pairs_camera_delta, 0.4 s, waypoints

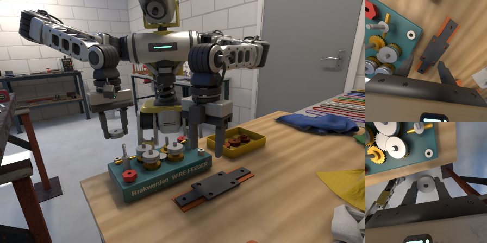R -195 30 597, 5 94 32, -84 21 -50, 43. L 58 64 501, 4 94 33, 76 18 -62, 62. Base. Camera 327, -5 -95 -32

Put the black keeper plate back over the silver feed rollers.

R: position x=+106 y=-10 z=-10 rotation rx=+0.1 ry=+0.4 rz=+0.1 grip=-10 | L: position x=+24 y=+56 z=-2 rotation rx=+0.4 ry=+15.7 rz=+5.2 | base forward=+0 left=+0 turn_left=+0.0
